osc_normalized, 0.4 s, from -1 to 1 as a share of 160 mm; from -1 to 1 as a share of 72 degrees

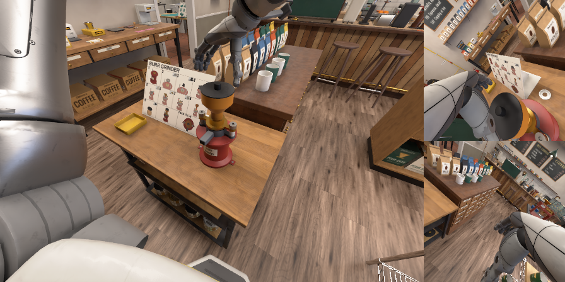R 406 -389 443, 0 0 -100, 100 0 0, 104, tips 9 -10 133, 25 112 135, 7 113 135, -11 113 131. L 550 204 358, -16 7 -98, -40 -92 0, 104, tips 7 22 126, 25 -125 127, 7 -125 128, -12 -126 123. Base. Head 25 45. Camera 128 32 546, 64 30 -71, 42 -91 0

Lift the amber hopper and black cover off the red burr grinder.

[0.003, 0.000, -0.001, 0.000, 0.000, 0.000, -1.00, 0.000, 0.000, 0.000, 0.000, 0.000, 0.000, 0.000, 0.000, 0.000, 0.000, 0.000, 0.000, -0.001, 0.001, -0.069, 0.003, 0.000, 0.002, -1.00, 0.000, 0.000, 0.000, 0.000, 0.000, 0.000, 0.000, 0.000, 0.000, 0.000, 0.000, 0.007, 0.000, 0.000, 0.000, 0.000, 0.000]
